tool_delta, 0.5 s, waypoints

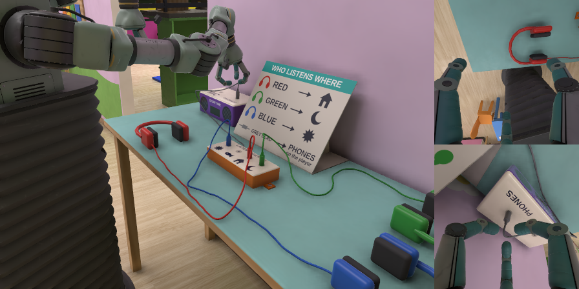R 69 308 1265, 23 94 24, -74 1 67, 31, tips 0 -22 132, 19 11 132, -23 13 133. L -271 198 1153, 0 100 0, 84 0 -55, 142, tips 0 82 147, 71 -41 147, -71 -41 147. Camera 1196, 0 40 92, 100 0 0

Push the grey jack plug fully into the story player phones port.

R528493412500500500497t500500500i500500500m503498499 L500500500
